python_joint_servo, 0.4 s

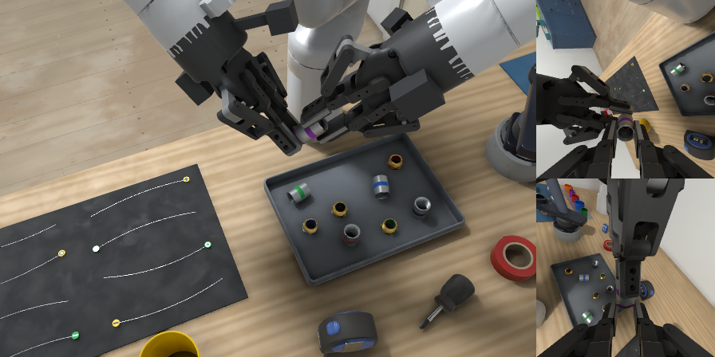R joints 67 -39 96 137 -9 55 140, 254 -306 222, 11 74 -66, 92 17 34, 21. L joints 105 26 34 111 42 0 43, 238 -260 244, 37 -65 -67, -10 68 -72, 22. Camera 568 -180 664, -48 -22 -85, -40 92 -2
right.servo_j([1.171, -0.673, 1.673, 2.392, -0.163, 0.959, 2.441])
right.gripper.move(0.021)
left.servo_j([1.835, 0.451, 0.592, 1.941, 0.727, 0.007, 0.753])
left.gripper.move(0.022)

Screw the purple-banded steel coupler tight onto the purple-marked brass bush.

right.gripper.move(0.050)
left.servo_j([1.835, 0.452, 0.592, 1.941, 0.728, 0.005, 0.754])
left.gripper.move(0.000)
